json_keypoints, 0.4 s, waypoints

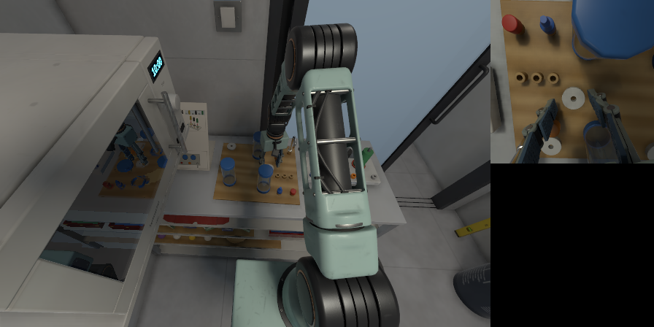R 541 56 48, -1 0 -100, -26 96 0, 60. Base. Camera -5 139 760, 61 3 -79, 5 -100 0
{"arm": {"points": [542.2, 56.1, 168.2, 551.1, 17.3, 48.2, 530.1, 94.2, 48.3]}, "base": [0.0, 0.0, 0.000]}

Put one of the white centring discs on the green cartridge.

{"arm": {"points": [542.5, 57.4, 147.2, 552.1, 18.8, 27.2, 531.2, 95.7, 27.2]}, "base": [-0.2, 0.1, 0.000]}
